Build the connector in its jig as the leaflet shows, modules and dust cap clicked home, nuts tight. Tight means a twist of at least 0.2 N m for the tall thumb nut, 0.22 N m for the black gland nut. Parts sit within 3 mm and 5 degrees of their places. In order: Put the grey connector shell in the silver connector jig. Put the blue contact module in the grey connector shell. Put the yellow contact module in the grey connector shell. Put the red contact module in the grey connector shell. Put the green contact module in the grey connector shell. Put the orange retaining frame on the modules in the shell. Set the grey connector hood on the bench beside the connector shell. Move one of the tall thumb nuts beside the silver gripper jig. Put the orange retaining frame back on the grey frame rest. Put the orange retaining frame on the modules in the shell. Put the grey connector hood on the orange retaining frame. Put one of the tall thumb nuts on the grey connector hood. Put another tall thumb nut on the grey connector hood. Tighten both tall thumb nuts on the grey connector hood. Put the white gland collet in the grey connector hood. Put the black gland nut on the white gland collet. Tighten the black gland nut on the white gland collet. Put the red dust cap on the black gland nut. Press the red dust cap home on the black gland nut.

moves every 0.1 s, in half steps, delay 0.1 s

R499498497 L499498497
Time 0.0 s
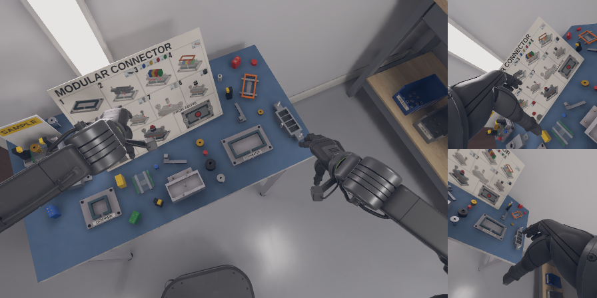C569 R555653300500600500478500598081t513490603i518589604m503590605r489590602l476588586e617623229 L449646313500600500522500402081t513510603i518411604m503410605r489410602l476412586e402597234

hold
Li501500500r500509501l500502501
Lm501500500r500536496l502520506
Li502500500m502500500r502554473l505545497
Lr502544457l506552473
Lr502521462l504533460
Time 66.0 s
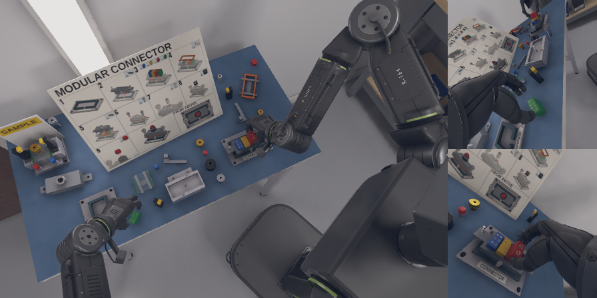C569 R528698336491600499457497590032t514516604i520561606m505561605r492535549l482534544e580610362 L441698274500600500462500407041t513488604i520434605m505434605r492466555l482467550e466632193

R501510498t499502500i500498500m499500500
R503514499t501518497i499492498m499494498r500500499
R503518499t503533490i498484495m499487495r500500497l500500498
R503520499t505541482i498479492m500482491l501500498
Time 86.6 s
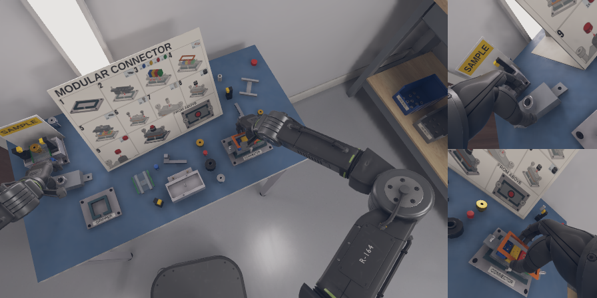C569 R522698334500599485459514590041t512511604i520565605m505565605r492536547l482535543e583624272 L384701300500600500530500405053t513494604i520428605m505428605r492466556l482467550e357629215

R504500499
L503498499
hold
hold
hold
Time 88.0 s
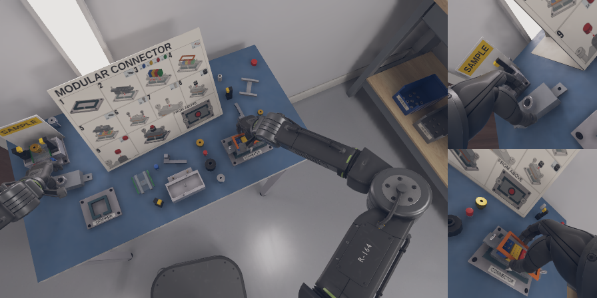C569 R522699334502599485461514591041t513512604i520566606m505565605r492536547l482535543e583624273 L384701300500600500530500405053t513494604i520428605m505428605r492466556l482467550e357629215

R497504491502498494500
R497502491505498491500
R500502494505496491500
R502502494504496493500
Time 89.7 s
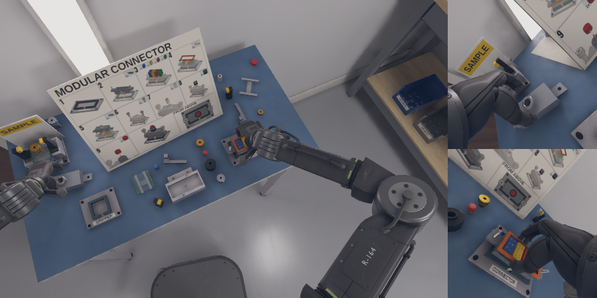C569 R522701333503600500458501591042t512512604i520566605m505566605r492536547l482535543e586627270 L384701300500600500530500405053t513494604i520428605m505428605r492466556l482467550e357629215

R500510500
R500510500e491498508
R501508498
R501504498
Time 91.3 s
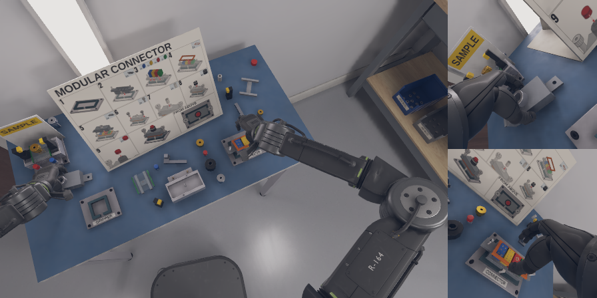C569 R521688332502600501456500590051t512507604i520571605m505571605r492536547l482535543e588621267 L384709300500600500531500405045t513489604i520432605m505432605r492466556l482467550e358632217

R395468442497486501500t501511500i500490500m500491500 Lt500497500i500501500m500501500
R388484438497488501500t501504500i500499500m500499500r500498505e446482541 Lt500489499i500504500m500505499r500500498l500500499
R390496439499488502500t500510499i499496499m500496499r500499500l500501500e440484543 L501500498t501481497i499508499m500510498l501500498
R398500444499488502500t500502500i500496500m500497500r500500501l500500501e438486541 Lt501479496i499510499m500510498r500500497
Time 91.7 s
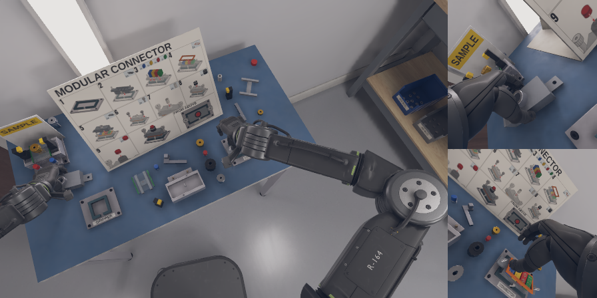C569 R505681324501600500449501586040t513513604i520565606m505565605r492534555l482533550e582617272 L384709300500600500531500405043t513488604i520433606m505433605r492466555l482467550e358631218

R413502451499490502500t500504500i500495500 Lt502478495i499511498m500511497l501500498
R426504457499492502500i500496501m500496501r500500501 Lr500500498l500500498
R444508467t500506500i500498500m500498500r500500499l500500499 Li499511498r499500498l500500498
R460512474t499500500r500500499l500500499 Lr499500498l500500498
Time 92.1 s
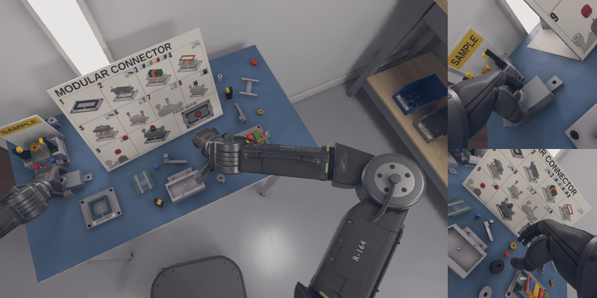C569 R489681316501600500444500583033t513517604i520562605m505562605r492534556l482533550e573615278 L384709300500600500531500405041t513487604i520434605m505434605r492466552l483467547e358632217

Rt500505499i500496499m500497499
R492504493t500498500i500499500m500499500l500500501 Lr500500498l500499498
R499500497i500501500r500500501
hold
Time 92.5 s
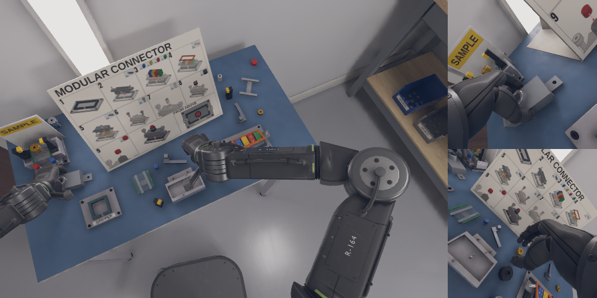C569 R484682312501600500443500582026t513520604i520559605m505560605r492534555l482533550e569616280 L384709300500600500531500405041t513487604i520434605m505434605r491466550l482467545e358632217

Ri500501500 Lr500499498l500499499
hold
L501490498
L501472498
L503444499500496500500
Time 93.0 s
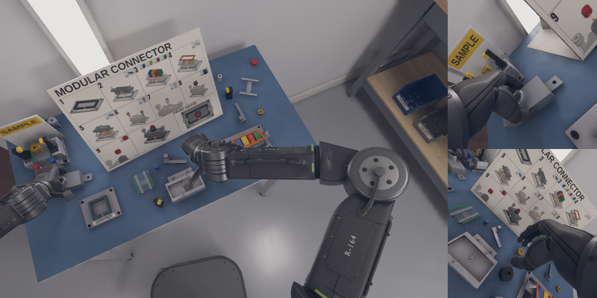C569 R484683313500600500443500582030t513518604i520561605m505560605r492534556l482533550e568616280 L384709300500600500531500405041t513487604i520434605m505434605r492465548l482466543e358632217

L503418499500490500500
L507398498500482500500e499464491
L513384500499476502500e502460501
L532392504499472502500e508460520
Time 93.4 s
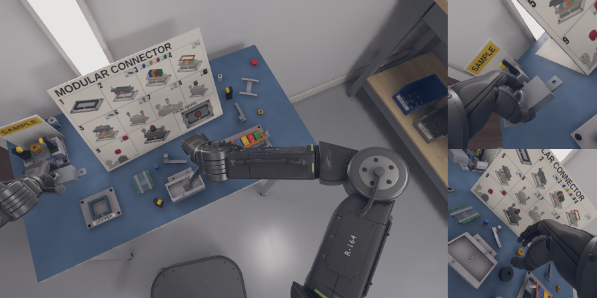C569 R484682313500600500443500582030t513518604i520561605m505560605r492534556l482533550e569616280 L384695300501600500537500407041t513487604i520434605m505434605r492465548l482465543e357628215

L563412508500472500500e522460549
L586442513500474500500
L598468515500476500500
L596486515500478500500e547468587
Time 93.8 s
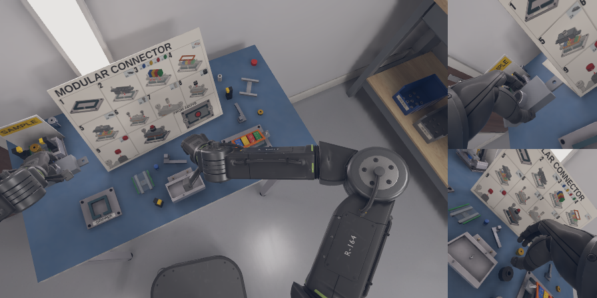C569 R484683313501600500443500582030t513518604i520561605m505560605r492534556l482533550e568615280 L394682301500600500552500414041t513487604i520434605m505434605r492465548l482465543e360621220

L585498511500482500500e552462580
L567502507500488500500e550462567
L549508503500492500500e539472548
L533508502e529486535
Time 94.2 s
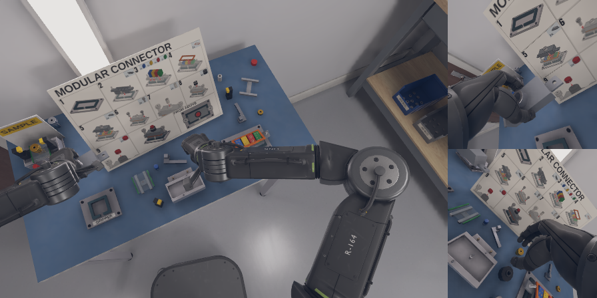C569 R484683313500600500443500582030t513518604i520561605m505560605r492534556l482533550e568615280 L408681304500600500560500420041t513487604i520434605m505434605r492465548l482465543e368616234

Le515492518
hold
hold
hold
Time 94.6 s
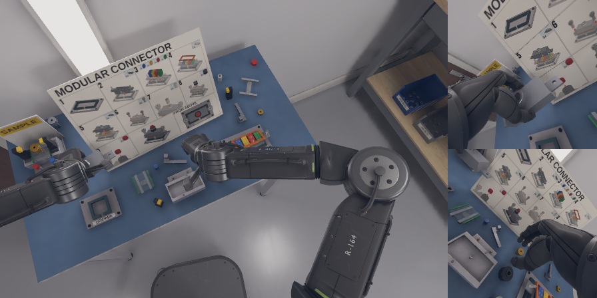C569 R484683313500600500443500582030t513518604i520561605m505560605r492534556l482533550e569615280 L411683304500600500561500421041t513487604i520434605m505434605r492465548l482465543e371614238

B500500499
B500500493
B501501480
B502502466
B503503453
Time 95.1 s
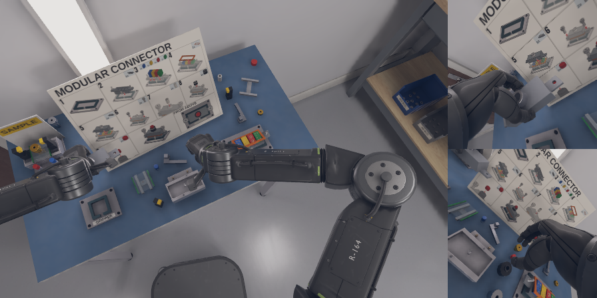C569 R489682313501600500446500584030t513518604i520561605m505560605r492534556l482533550e571615278 L415683307501600500557500418041t513487604i520434605m505434605r492465548l482465543e372614241

B504503443
B504504435
B505504429
B505504426
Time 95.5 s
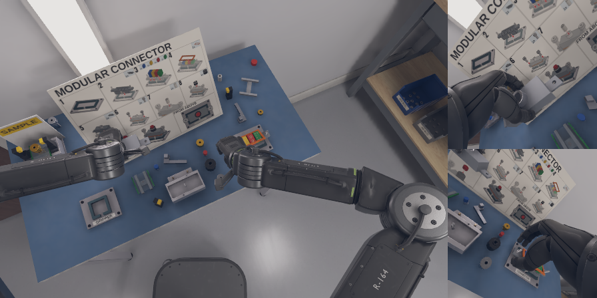C569 R510683312500600500462500593030t513518604i520561605m505560605r492534556l482533550e583616264 L437683319501600500542500409041t513487604i520434605m505434605r492465548l482465543e381614260

B505504426
B504504430
B504504436
B503503444
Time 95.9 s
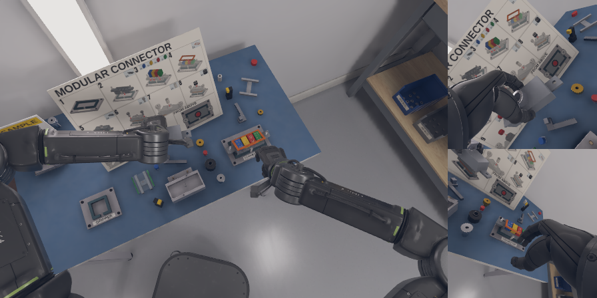C569 R534683305500600500483500599030t513518604i520561605m505560605r492534556l482533550e596616243 L465683329500600500521500402041t513487604i520434605m505434605r492465548l482465543e398613283

B503502455
B502502468
B501501482
hold
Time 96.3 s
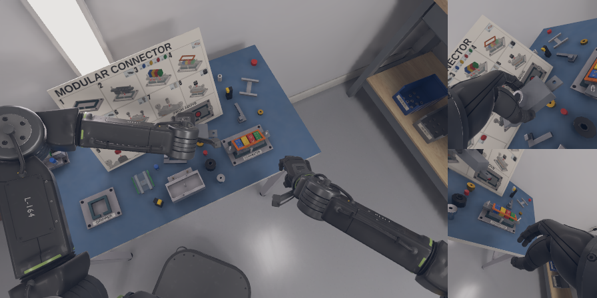C569 R548683299500600500495500600030t513518604i520561605m505560605r492534556l482533550e602616228 L482683331500600500509500400041t513487604i520434605m505434605r492465548l482465543e411613295

hold
hold
hold
hold
R508492482 L505484497e511482499
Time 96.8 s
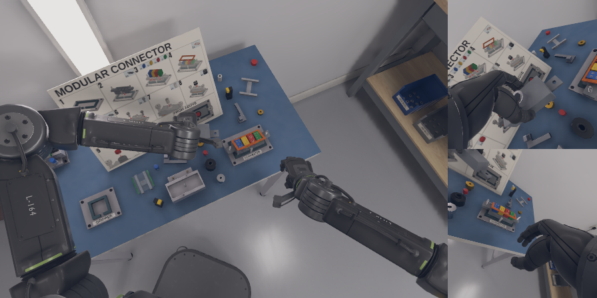C569 R548682299500600500496500600030t513518604i520561605m505560605r492534556l482533550e602615226 L482683331501600500509500400041t513487604i520434605m505434605r492465548l482465543e412613296

R516486465 L515470499500498500500e523466499
R524486447 L544468500500494500500e557458506
R528494440 L573476501500486500500e597454511
R526504447 L602486504500480500500e637452511
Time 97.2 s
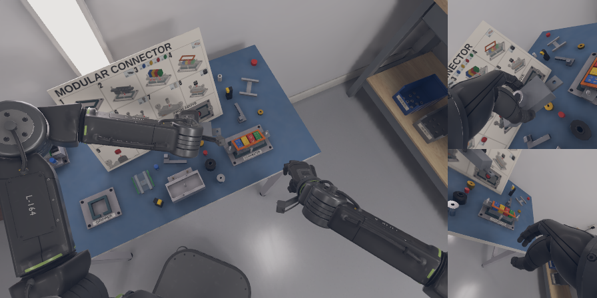C569 R550681295501600500496500600030t513518604i520561605m505560605r492534556l482533551e605615222 L484680331501600500510500401041t513487604i520434605m505434605r492465548l482465543e416609296

R521512461 L618492507502476501500e659456503
R512512477 L623496509502474501500e661472496
L623498509502472501500e660490487
L616506506502474501500e648514485
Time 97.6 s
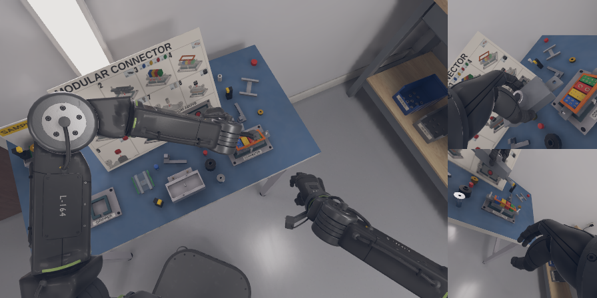C569 R554682288500600500496500600030t513518604i520561605m505560605r492534556l482533551e608617215 L503678333500600500523500403041t513487604i520434605m505434605r492465548l482465543e440602297

L606518505501476498500e631534484
L582540501501478498500
L554556501501482498500
L528560499503488499500
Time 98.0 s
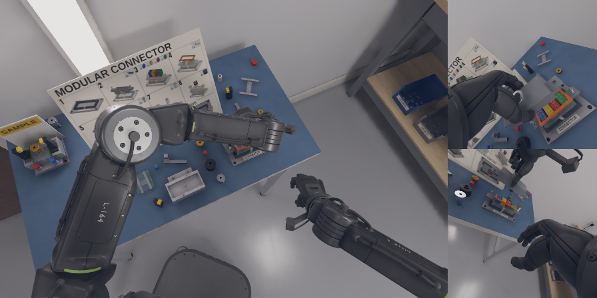C569 R554683287500600500496500600030t513518604i520561605m505560605r492534556l482533551e608617214 L522681334499600499537500407041t513487604i520434605m505434605r492465548l482465543e463606295

L511554499
L500542500
L496528499501498498500
L496516499i500511499m499511498r500499499l500499499
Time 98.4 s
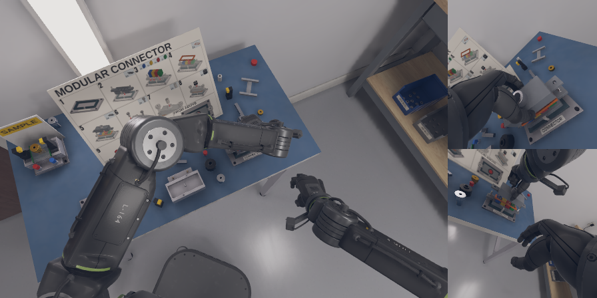C569 R554683287500600500496500600030t513518604i520561605m505560605r492534556l482533551e608617214 L526691334500600500542500409041t513487604i520434605m505434605r492465548l482465543e469613295

hold
L496500499500500500500
hold
hold
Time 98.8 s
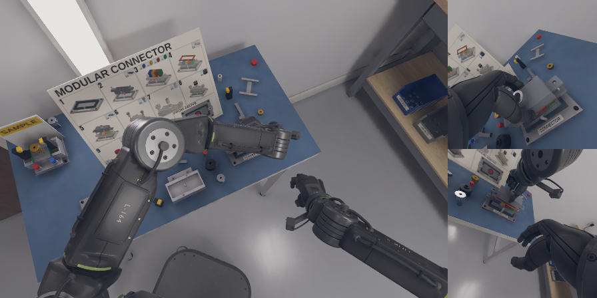C569 R554683287500600500496500600030t513518604i520561605m505560605r492534556l482533551e608617214 L526693334500600500543500410041t513487604i520434606m505434605r492464547l481465542e470615295

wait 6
L494498498
L494500498
L494502498
L496504499
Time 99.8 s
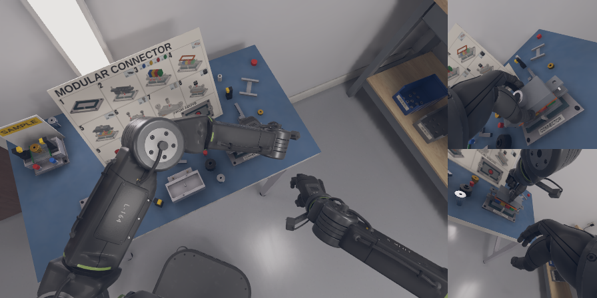C569 R554683287500600500496500600030t513518604i520561605m505560605r492534556l482533551e608617214 L525693334500600500543500410041t513487604i520434606m505434605r492464547l481465542e469615295

L496506499
L497508497
L497508497
L497506497
